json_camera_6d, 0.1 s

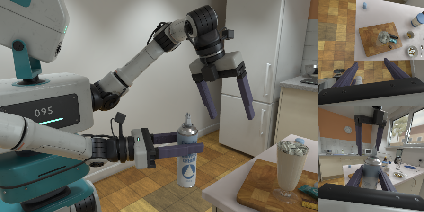R 96 97 669, 98 -7 17, 18 35 -92, 53. L 197 21 681, 37 85 36, 72 -2 -70, 100. Camera 533, -2 -95 -30
{"right": {"position": [0.096, 0.097, 0.669], "rotation": [-0.007, -0.933, -0.359, 0.182, 0.352, -0.918], "gripper": 0.053}, "left": {"position": [0.197, 0.021, 0.681], "rotation": [0.587, -0.521, 0.620, 0.718, -0.019, -0.696], "gripper": 0.100}}

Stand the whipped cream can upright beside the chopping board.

{"right": {"position": [0.096, 0.096, 0.669], "rotation": [-0.016, -0.953, -0.301, 0.182, 0.294, -0.938], "gripper": 0.043}, "left": {"position": [0.176, 0.013, 0.672], "rotation": [0.492, -0.485, 0.723, 0.813, -0.042, -0.581], "gripper": 0.100}}
